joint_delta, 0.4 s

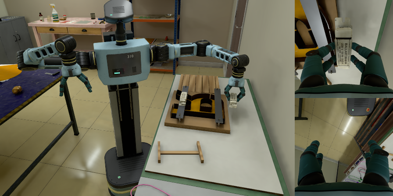R joints 129 73 -96 124 -62 109 146, 337 -268 316, 0 0 -100, 0 100 0, 112, tips 19 -66 131, 19 66 131, -19 66 131, -19 -66 131. L joints 96 96 -93 88 -91 92 49, 370 583 148, 1 1 -100, 55 83 1, 30, tips 19 22 130, 19 -24 131, -19 -24 131, -19 23 130. Torso joints 692. Base. Camera 1315 -144 794, -84 19 -50, 24 97 -3

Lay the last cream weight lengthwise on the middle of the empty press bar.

R500499500499500500499500r500500500 L535640465711486508626485t500472487i500544473m500544473r500458474 B500500500
